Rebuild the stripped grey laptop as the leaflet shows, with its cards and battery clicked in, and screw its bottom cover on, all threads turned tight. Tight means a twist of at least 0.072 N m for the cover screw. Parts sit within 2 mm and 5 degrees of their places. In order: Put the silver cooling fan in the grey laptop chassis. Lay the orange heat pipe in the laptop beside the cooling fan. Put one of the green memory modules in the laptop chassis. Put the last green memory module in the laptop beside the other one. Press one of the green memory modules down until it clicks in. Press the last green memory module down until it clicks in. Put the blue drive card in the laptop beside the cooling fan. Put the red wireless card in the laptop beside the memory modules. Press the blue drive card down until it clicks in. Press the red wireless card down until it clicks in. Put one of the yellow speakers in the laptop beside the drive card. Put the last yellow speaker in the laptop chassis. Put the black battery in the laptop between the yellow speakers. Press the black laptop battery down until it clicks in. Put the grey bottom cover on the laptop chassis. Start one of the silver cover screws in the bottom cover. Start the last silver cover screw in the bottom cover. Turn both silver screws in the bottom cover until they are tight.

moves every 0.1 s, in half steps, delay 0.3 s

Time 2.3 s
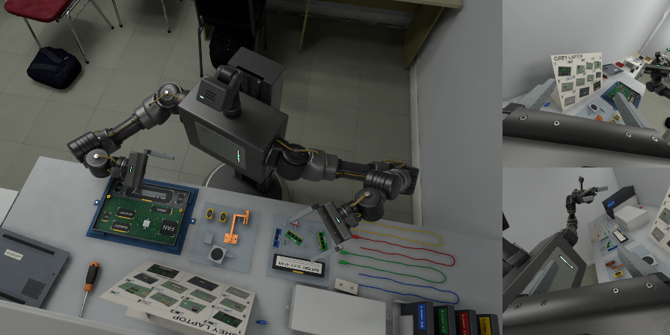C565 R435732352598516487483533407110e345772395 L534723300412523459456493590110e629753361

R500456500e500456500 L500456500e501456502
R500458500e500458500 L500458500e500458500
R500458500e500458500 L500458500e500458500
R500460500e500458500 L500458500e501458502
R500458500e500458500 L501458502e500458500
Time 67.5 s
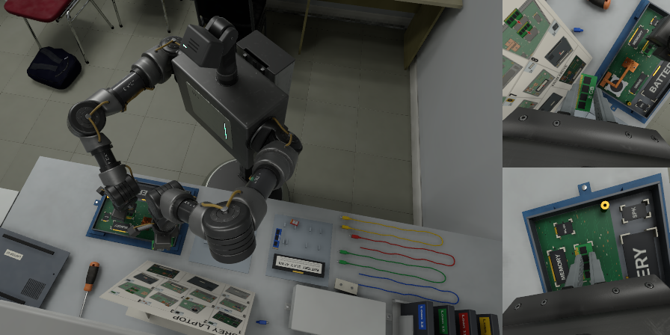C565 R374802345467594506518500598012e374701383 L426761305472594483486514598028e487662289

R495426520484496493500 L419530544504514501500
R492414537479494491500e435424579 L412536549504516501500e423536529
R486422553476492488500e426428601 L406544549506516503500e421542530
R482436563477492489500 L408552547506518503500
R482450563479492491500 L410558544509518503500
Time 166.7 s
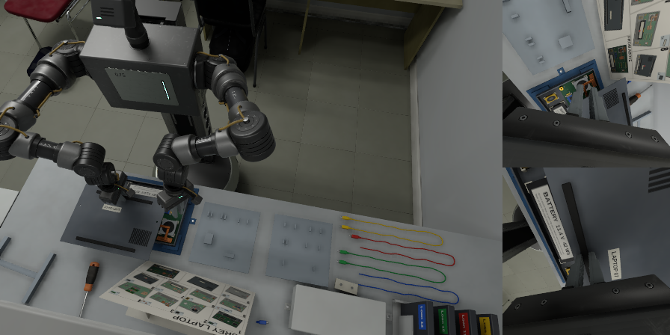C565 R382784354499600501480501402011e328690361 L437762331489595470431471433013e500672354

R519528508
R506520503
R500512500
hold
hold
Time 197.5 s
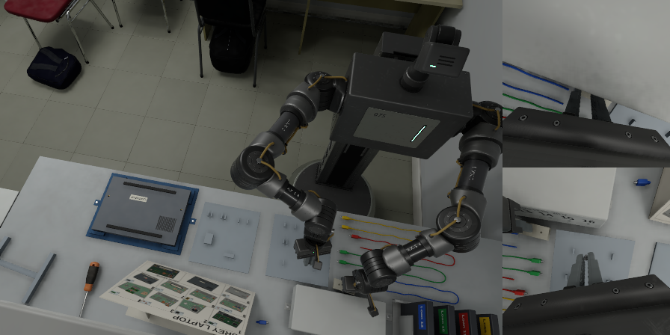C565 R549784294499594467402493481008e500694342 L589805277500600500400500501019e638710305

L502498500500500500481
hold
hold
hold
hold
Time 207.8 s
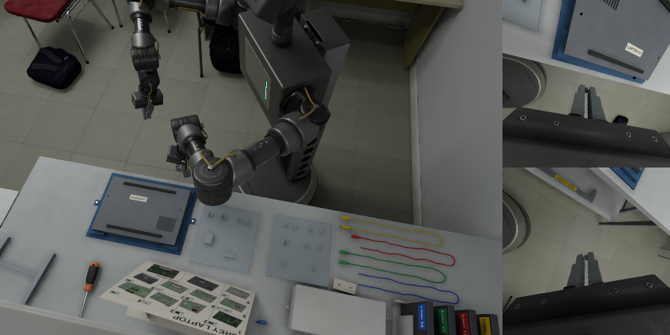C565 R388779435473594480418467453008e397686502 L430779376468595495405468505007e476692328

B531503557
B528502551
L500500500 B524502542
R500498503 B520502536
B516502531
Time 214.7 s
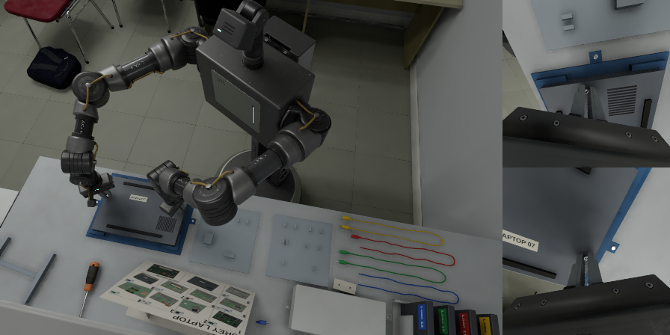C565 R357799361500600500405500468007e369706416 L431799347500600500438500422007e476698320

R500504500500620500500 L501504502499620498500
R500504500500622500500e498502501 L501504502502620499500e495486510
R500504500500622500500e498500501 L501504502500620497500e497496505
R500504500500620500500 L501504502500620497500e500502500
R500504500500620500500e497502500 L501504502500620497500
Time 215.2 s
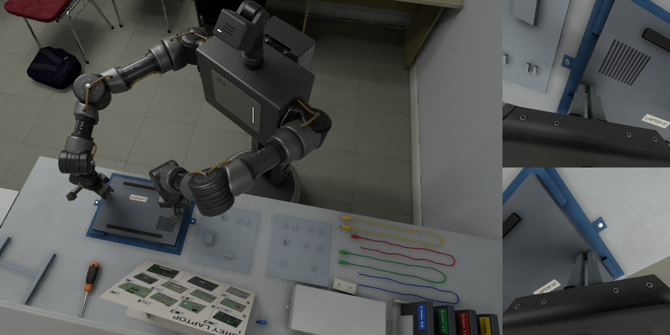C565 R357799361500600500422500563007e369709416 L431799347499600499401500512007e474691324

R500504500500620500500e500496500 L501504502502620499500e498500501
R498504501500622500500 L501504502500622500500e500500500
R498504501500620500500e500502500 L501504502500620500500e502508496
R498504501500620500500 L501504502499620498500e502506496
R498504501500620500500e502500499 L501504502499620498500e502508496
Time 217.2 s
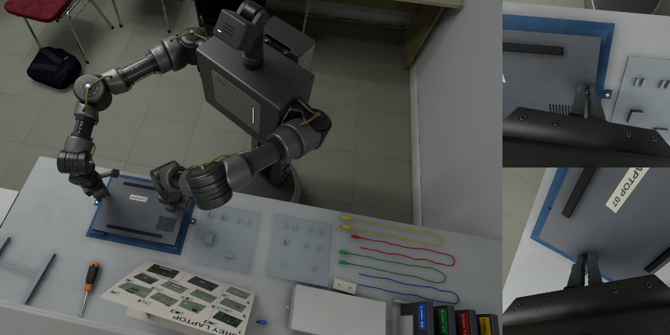C565 R357799361500600500559500419007e369710417 L431799347500600500594500466007e473688326

hold
R500500500500500500510 L500500500500500500510
hold
hold
hold
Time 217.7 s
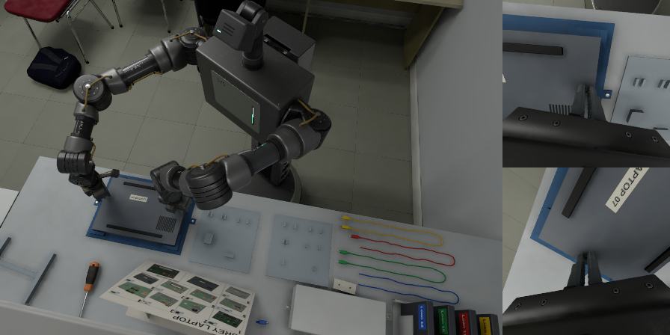C565 R357799361500600500559500419007e369710417 L431799347499600500594500466007e473688326

R500500500500482500500 L500500500500484500500
R501502502500440500500 L501502502500442500500
R501504502500402500500 L501504502500402500500
R501502502500386500500 L502504499500386500500
R500500500500382500500e505470493 L500502497500382500500
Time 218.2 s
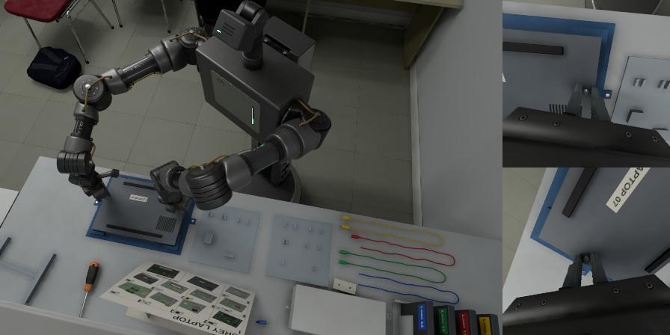C565 R357800361500600500562500421017e369710417 L431799347500600500595500469017e473688326

R500500500500382500500 L499500498500382500500
R500500500500382500500 L500500500500380500500
R500500500500382500500 L501500502500382500500
R500500500500382500500e502486499 L500500500498380501500
R500498500500382500500e500496500 L500500500498382501500e508524488
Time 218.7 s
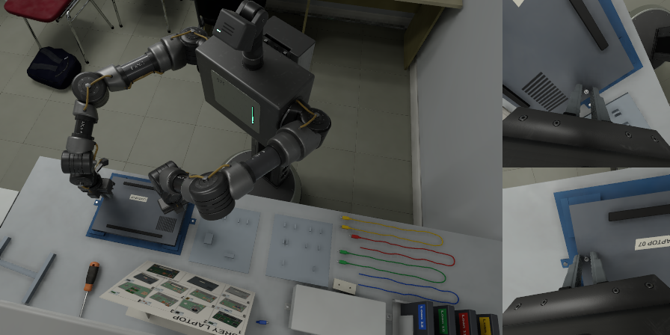C565 R357800361500600500600500502017e370705416 L431800347500600500582500557017e475695322

R501500502500382500500e498502501 L500500500500382500500
R500500500500382500500e497502503 L500498500501382502500
R500502500500382500500e498500501 L500500500500382500500
R500500500500382500500e500502500 L500500500500382500500e505522493
R500498500500382500500e500502500 L500500500500382500500e498500501
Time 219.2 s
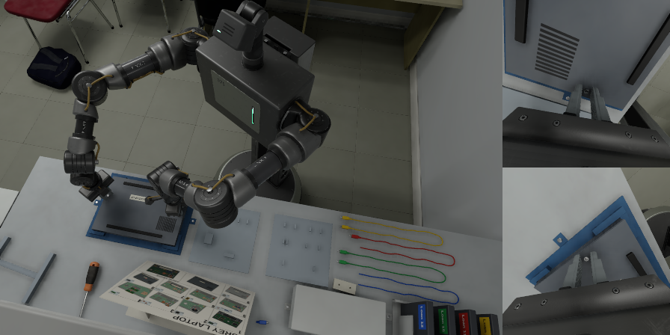C565 R357800361500600500551500586017e371702415 L431800347500600500495500600017e476702318

R500500500500382500500 L501500502500382500500
R500500500500382500500e500498500 L501500502500382500500e498494501
R500500500500382500500e498502501 L500500500500380500500
R500500500500382500500e497504503 L499500498498380501500e497494505
R500500500500382500500e500498500 L500500500500380500500
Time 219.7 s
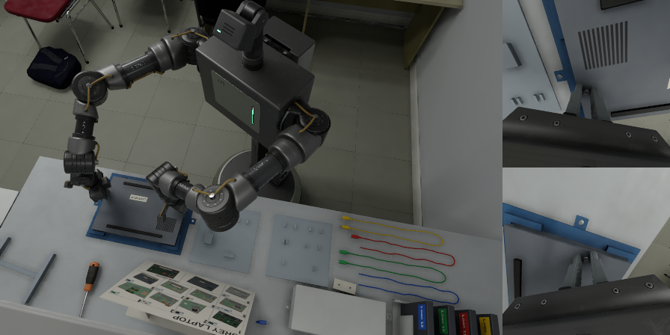C565 R357800361500600500455500589017e371702415 L431800347500600500413500549017e477705317

R501500502500380500500e498500501 L501500502500380500500e500494500
R501498502500382500500e498502501 L501500502500382500500e502502499
R500500500500382500500 L500500500500382500500e498496501
R500500500500382500500e502498499 L500500500500382500500e500500500
R500498500500382500500e498502501 L500498500500382500500e502502499
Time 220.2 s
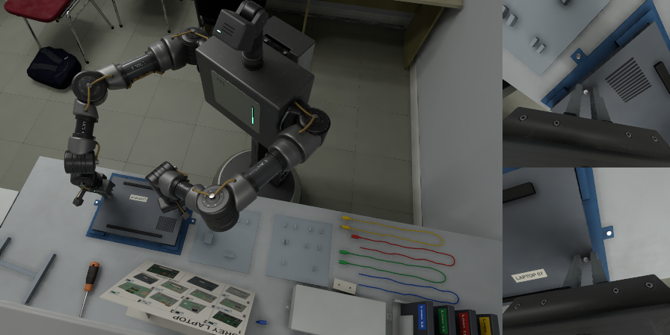C565 R357800361500600500400500509017e371702415 L431800347500600500413500450017e477706317

R502500499500382500500 L500500500500380500500e500502500
R500500500500398500500 L500500500500398500500
R501500502502440499500 L500500500500440500500
R500498500500478500500
L500500500500496500500
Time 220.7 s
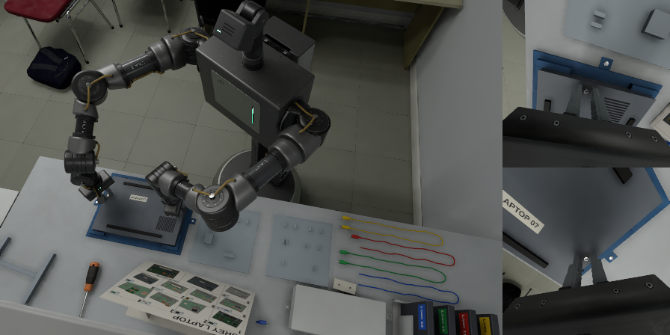C565 R357800361500600500439499420017e371702415 L431800347500600500496500400017e477706317

R500500500500500500490 L500500500500500500490
hold
hold
hold
R501500502500518500500 L502500499500518500500e498486501
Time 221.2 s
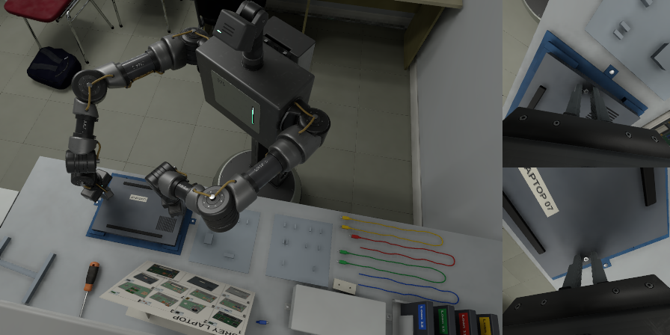C565 R357800361500600500463500407013e371700414 L431800347501600500523500403013e477707317

R501500502500560500497 L502500499500560500497
R501500502500600500500 L502500499500600500500
R500500500500620500500 L500500500500618500500
R500500500500624500500 L502500499500622500500e494470511
R500500500500622500500 L502500499500622500500
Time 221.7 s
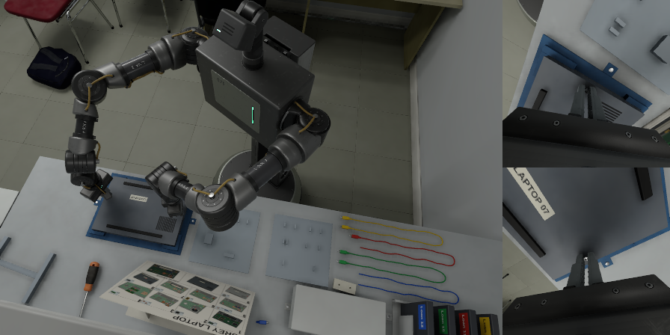C565 R357800361500600500449500414008e371701414 L431800347500600500507500400008e477705318

R500500500500622500500 L502500499498624501500
R500500500500622500500 L500500500500622500500e492468515
R500500500500622500500e496510501 L500500500500622500500
R500500500500622500500e499496498 L500500500499622498500
R500500500500622500500e500496500 L499500498498624501500
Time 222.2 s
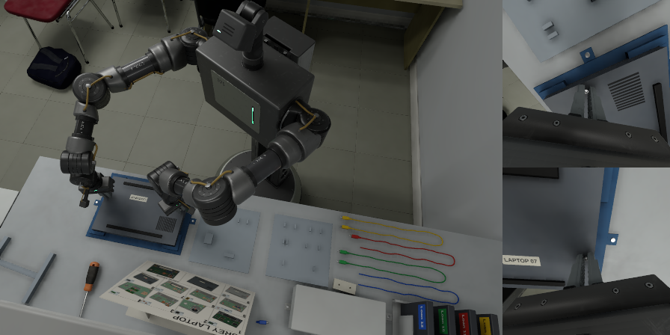C565 R357800361500600500400500500008e369708416 L431800347500600500418500443008e476698320

R500500500500622500500e500504500 L499500498500622500500e495482512
R500500500500622500500e500502500 L499500498500622500500e498494504
R498500501501624502500e502498499 L499500498500622500500e498496504
R498500501501624502500e502500499 L499500498498622501500e498494504
R498500501500624500500e502500499 L499500498498624501500e502502499
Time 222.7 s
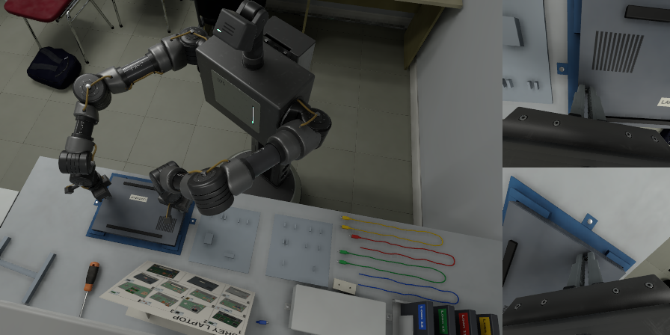C565 R357800361500600500449500586008e369710417 L431800347500600500409500542008e473691324

R498500501500622500500e500498500 L499500498500622500500e500506497
R498500501500622500500e500500500 L500500500500622500500e502506496
R500500503500622500500e502500499 L500500500500622500500
R500500503500622500500e503502497 L500500500500622500500e500498503
R500502503500622500500e503502497 L500500500500624500500e503504500
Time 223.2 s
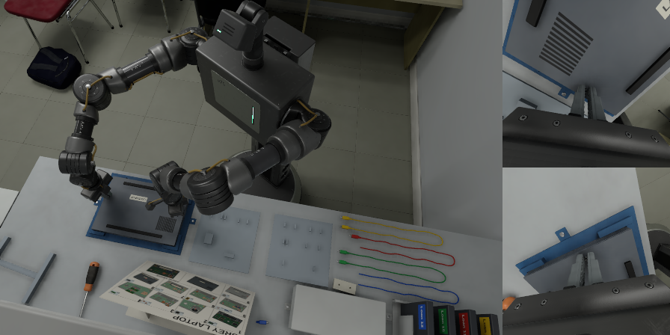C565 R357800361500600500550500587008e369709417 L431800347500600500491500600008e473691324

R501502502500622500500e500502500 L501500502500622500500e504506499
R501502502502624499500e502498499 L501500502500624500500e502508496
R501502502502622499500e502502496 L501500502500622500500
R501502502500622500500e502502499 L501500502500622500500e498502501
R501502502500622500500 L501500502500622500500
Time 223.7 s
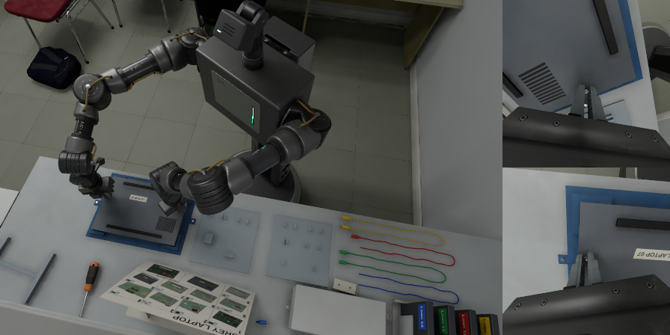C565 R357800360500600500600500500008e369710417 L431800347500600500582500557008e473691325

R501502502500606500500 L501500502500606500500
R501502502500562500500 L501500502499562498500
L501500502499522498500
hold
hold
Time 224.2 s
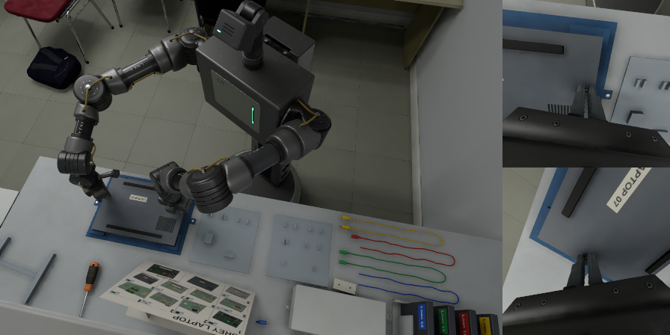C565 R357800361500600500553500415008e369711417 L431800347499600500592501461008e473689325

R501502502502500499509 L501500502500500500509
hold
hold
R501500502500498500500 L501500502502498499500
R504500499500482500500e502490499 L500500500502482499500
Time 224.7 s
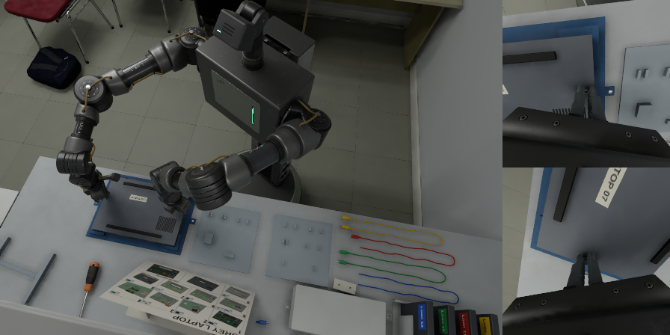C565 R357800361500600500544500410008e369712417 L431800347500600499587500451008e472689326

R503500500500442500500 L500500500500442500500
R502500499500406500500 L500500500498406501500
R502500499500388500500 L500500497500388500500
R500500500500386500500e503472495 L500500500501388502500
R500500500500388500500 L500500500501386502500
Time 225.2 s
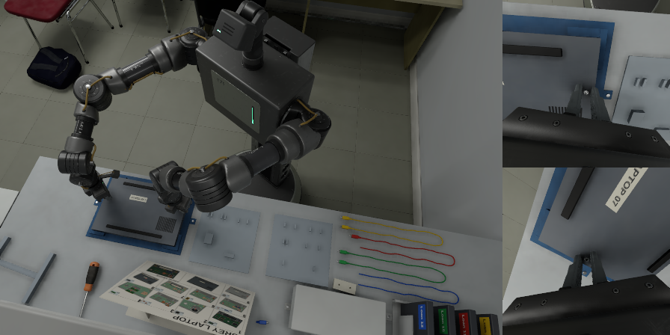C565 R357800361500600500564500423017e369710417 L431800347500600500596500474017e473690326

R500500500500388500500 L500500500500386500500
R500500500500386500500 L500500500500386500500
R500500500500386500500 L500500500500386500500
R500500500500386500500e502490499 L500500500498386501500
R502500499500386500500e500498500 L500500500500386500500
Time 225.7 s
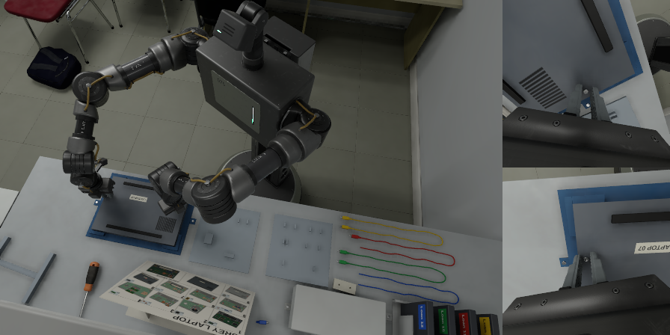C565 R357800361500600500600500509017e370705415 L431800347500600500576500565017e475697321

R500500500500386500500e498506501 L500500500500386500500
R498500501500388500500e500504500 L500500500500386500500
R498500501500388500500 L501500502500386500500e502512499
R500500500500386500500e502498499 L501500502500386500500e498502501
R503500500500386500500e500504500 L500498500500386500500e498500501
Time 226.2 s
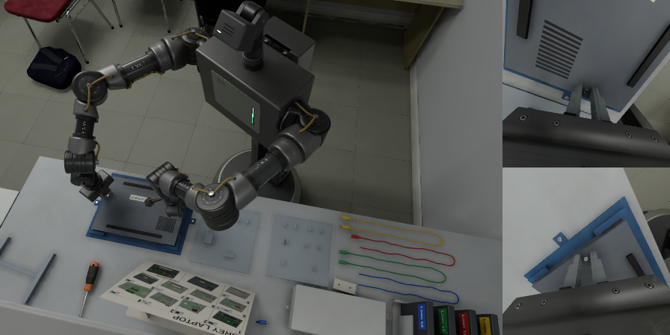C565 R357800361500600500549500587017e370703415 L431800347500600500490500599017e477704318

R502500499500386500500e498506501 L500498500500386500500e497496503
R500500500500388500500 L500502500500386500500
R500498500500386500500e500498500 L500500500500386500500e497498505
R500498500500386500500e500500500 L500500500500386500500
R500500500500386500500e498502501 L500498500498386501500e498496501
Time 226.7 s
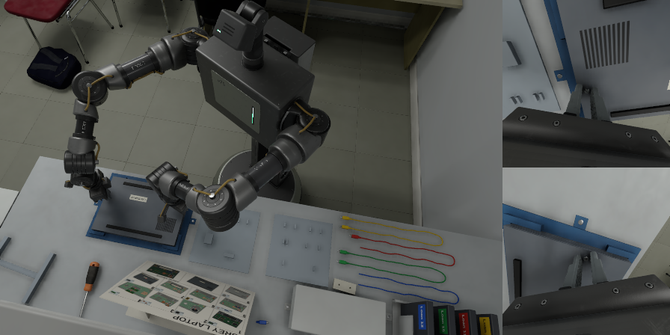C565 R357800361500600500456500590017e370703415 L431800347500600500412500547017e477705317

R498500501500388500500e500500500 L501500502500386500500e500498500
R501500502500386500500e498502501 L500500500500386500500e502500499
R501500502500386500500e498500501 L500500500500388500500e500498500
R500500500500388500500e500500500 L500500500500388500500
R500500500500386500500e500500500 L500498500500386500500e500498500
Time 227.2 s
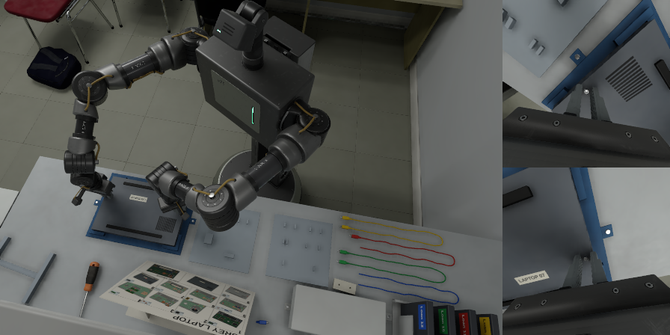C565 R357800361500600500401500515017e371703415 L431800347500600500412500453017e477705317

R500500500500386500500e500500500 L501500502500384500500e500498500
R500498500500386500500e500498500 L500498500500386500500e500494500
R500498500500404500500 L501500502500402500500e500498500
R500500500500442500500 L500500500500442500500
L500500500500478500500
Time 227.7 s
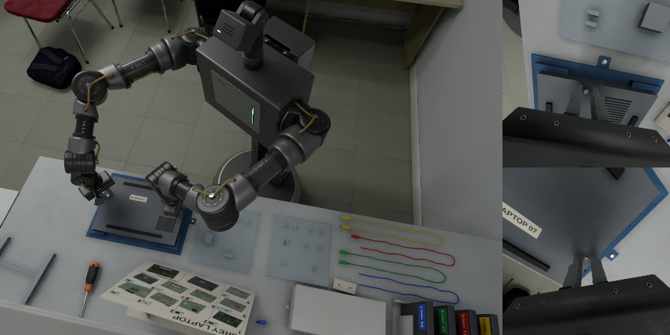C565 R357800361500600500432500427017e370703415 L431800347500600500488500401017e477706317

hold
R500498500500500500490 L500500500500500500490
hold
hold
hold
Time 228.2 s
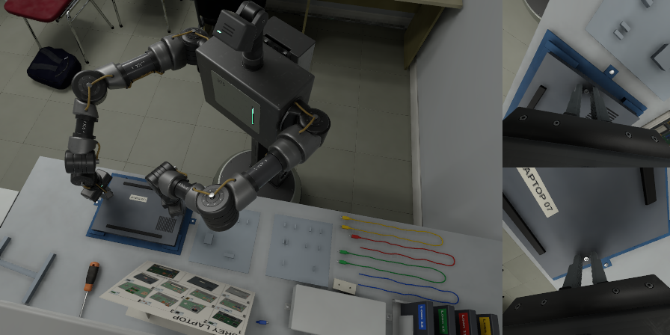C565 R357800361500600500461500408017e371702415 L431800347501600500524500403017e477705318

R501500502500518500500 L501500502500518500500
R501500502500562500497 L501500502500560500497e498482501
R501500502500600500500 L501500502500600500500
R501500502500618500500 L501500502500620500500
R501500502500622500500 L501500502500622500500e494470511
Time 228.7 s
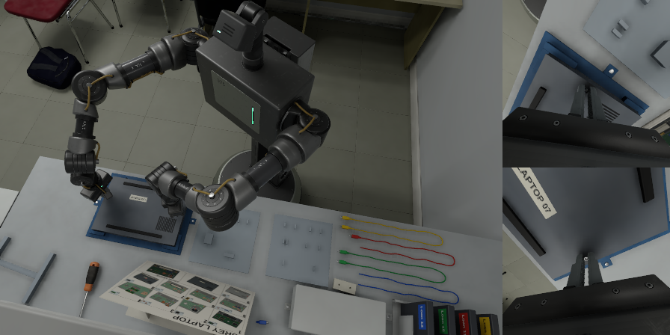C565 R357800361500600500454500411008e371702415 L431800347501600500516500401008e477705318

R500500500500622500500 L500500500500622500500
R500500500500622500500 L500500500500622500500
R500500500500622500500e497514503 L500500500500622500500e490468516
R500500500500624500500e499500498 L500500500500624500500
R500500500500622500500 L501500502500622500500
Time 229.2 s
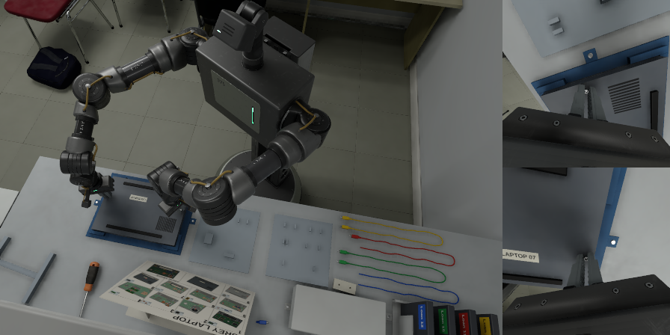C565 R357800361500600500400500491008e369708416 L431800347500600500425500434008e476699320

R500500500500622500500e500500500 L501500502499622498500
R500500500500622500500e498496501 L501500502499622498500e494490508
R500500500498624501500e498494501 L501500502500624500500
R500500500500624500500e498500501 L500500500500622500500e502500499
R500500500500624500500e500500500 L500500500500624500500e503502497
